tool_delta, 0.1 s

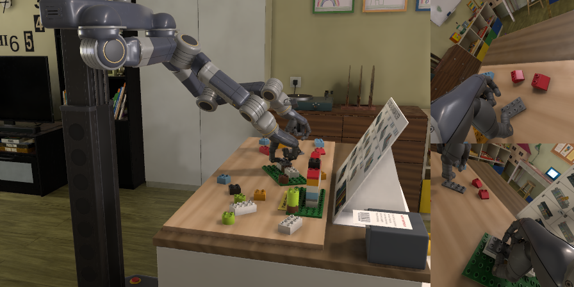R 228 414 1386, 2 99 15, 98 -5 20, 15, tips 17 25 106, 18 67 108, 6 43 68, -10 41 61, -21 40 55. L 312 399 1615, -1 100 1, -89 -1 -45, 23, tips 17 -20 106, 17 -73 107, 6 -44 74, -10 -40 65, -22 -39 59. Base. Camera 456, 0 24 97, 100 1 0

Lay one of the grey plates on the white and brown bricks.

R499499501500500500496t500501499i500496499m500500500r500500500l500500500 L500500505500500500499t501500500i500500500m500500500r500500500l500500500
